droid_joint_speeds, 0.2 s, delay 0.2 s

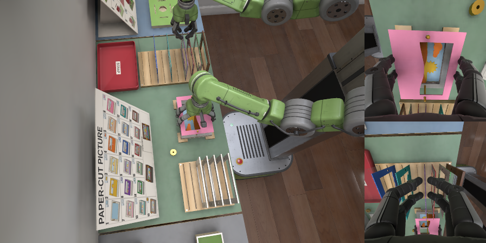R joints 17 -13 70 49 130 134 -67, 489 -324 162, 0 0 -100, -100 0 0, 9, tips 18 -13 147, 18 12 147, -18 12 147, -18 -12 146. L joints -25 8 19 74 134 127 -19, 480 16 63, 0 2 -100, 100 2 0, 125, tips 18 73 147, 18 -68 147, -18 -68 147, -18 72 146. Torso joints 806. Base. Camera 621 342 941, -9 -34 -94, -99 13 5

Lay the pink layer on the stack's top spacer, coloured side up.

[0.00, 0.00, 0.00, 0.00, 0.00, 0.00, 0.00, 0.93, 0.000, 0.000, 0.000, 0.000, 0.000, 0.000, 0.000, 0.000, 0.000, 0.000, 0.000, 0.000, 0.00, 0.07, -0.14, -0.11, 0.16, -0.28, 0.16, 0.13, 0.000, 0.000, 0.000, 0.000, 0.000, 0.000, 0.000, 0.000, 0.000, 0.000, 0.000, 0.000, 0.000, 0.000, 0.000, 0.00]
